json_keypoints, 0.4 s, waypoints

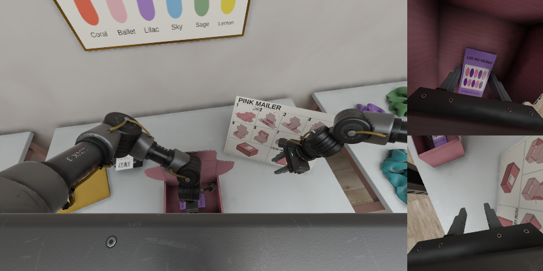R 374 -288 172, 0 34 -94, 100 0 0, 40. L 270 47 16, 0 0 -100, -100 -10 0, 63. Base. Head 0 59. Camera 118 0 829, 52 0 -86, 0 -100 0
{"right": {"points": [374.2, -329.2, 284.6, 343.9, -287.8, 172.0, 404.4, -287.8, 172.0]}, "left": {"points": [270.4, 46.9, 135.8, 228.9, 43.2, 15.9, 311.2, 51.3, 15.7]}, "base": [0.0, 0.0, 0.000], "head": [-0.001, 1.029]}

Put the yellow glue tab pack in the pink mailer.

{"right": {"points": [374.4, -329.0, 284.5, 344.1, -287.7, 171.9, 404.5, -287.6, 171.9]}, "left": {"points": [270.0, 46.7, 177.4, 226.4, 42.7, 57.5, 313.1, 51.3, 57.4]}, "base": [0.2, 0.0, 0.000]}
